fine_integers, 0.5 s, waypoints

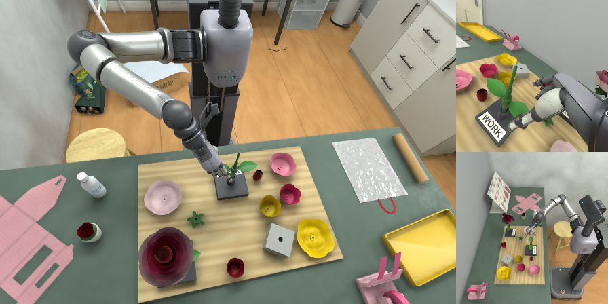R 482 -81 1120, -8 45 -89, 97 22 2, 59, tips 13 -10 103, 13 88 104, 5 36 66, -8 34 55. Base. Camera 761 -179 1713, -47 18 -86, 18 98 10
48206,-8070,112013,-17128,-21582,-4396,5911,1270,-966,10348,1346,8776,10435,508,3633,6580,-845,3371,5515,0,0,0

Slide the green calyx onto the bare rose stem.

49255,-9168,111806,-17456,-21366,-4392,3619,1262,677,10432,1289,7191,10499,507,3681,6235,-844,3371,5526,-2,0,0
